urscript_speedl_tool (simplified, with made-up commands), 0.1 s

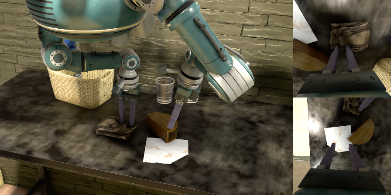R 88 568 974, -24 96 15, 30 -7 95, 44. L -60 647 1100, -4 100 4, -95 -5 30, 24. Camera 682, 1 45 89, 100 -1 0

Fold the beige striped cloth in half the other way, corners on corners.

right: speedl(in_tool([0.000, 0.000, 0.000, 0.00, 0.00, 0.00]), a=5)
right: rq_move(114)
left: speedl(in_tool([0.000, 0.000, 0.000, 0.00, 0.00, 0.00]), a=5)
left: rq_move(192)
